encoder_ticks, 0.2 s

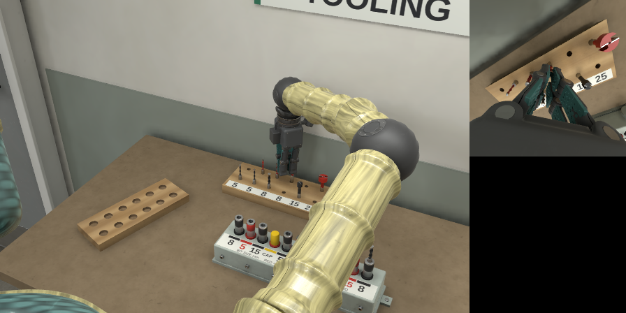R joints 109 40 51 64 -65 -74 -87, 930 -438 82, -1 0 -100, -97 -23 1, 6. Torso joints 623. Base. Camera -268 -241 942, 83 -4 -56, -5 -100 -2
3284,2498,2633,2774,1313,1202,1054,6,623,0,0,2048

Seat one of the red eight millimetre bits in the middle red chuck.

3304,2502,2646,2776,1310,1173,1062,0,624,0,0,2048
